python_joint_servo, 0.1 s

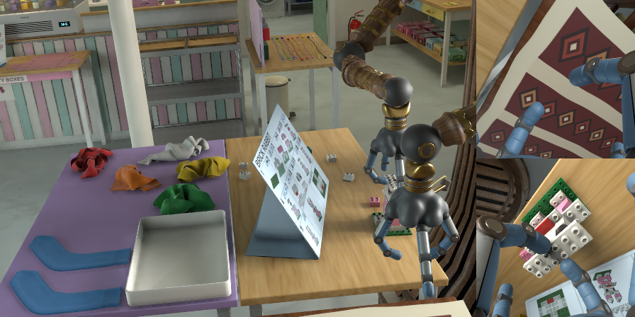R joints -16 50 -82 87 49 -94 104, 373 314 142, 1 1 -100, 100 -10 1, 26, tips 0 -22 161, 117 0 176, -1 23 161, -117 0 176. L joints 96 80 -114 94 77 -67 -6, 451 706 159, 0 0 -100, -99 15 0, 53, tips 0 36 166, 146 0 158, 0 -36 166, -146 0 158. Torso joints 530. Base. Camera 858 1739 909, -2 -91 -41, -99 6 -8
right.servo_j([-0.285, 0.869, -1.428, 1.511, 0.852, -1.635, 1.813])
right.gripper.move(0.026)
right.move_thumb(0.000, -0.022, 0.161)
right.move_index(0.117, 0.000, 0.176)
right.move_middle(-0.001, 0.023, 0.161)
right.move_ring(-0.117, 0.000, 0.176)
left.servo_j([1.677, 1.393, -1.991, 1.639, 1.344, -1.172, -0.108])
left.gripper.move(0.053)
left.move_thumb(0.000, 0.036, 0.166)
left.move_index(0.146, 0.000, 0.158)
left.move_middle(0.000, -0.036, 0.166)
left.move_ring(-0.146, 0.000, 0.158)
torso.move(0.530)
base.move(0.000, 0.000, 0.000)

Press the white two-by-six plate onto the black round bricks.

right.servo_j([-0.289, 0.864, -1.431, 1.495, 0.848, -1.625, 1.808])
right.gripper.move(0.010)
right.move_thumb(0.000, -0.002, 0.147)
right.move_index(0.116, 0.000, 0.177)
right.move_middle(0.000, -0.007, 0.139)
right.move_ring(-0.117, 0.000, 0.177)
left.servo_j([1.675, 1.393, -1.990, 1.637, 1.347, -1.174, -0.110])
torso.move(0.529)
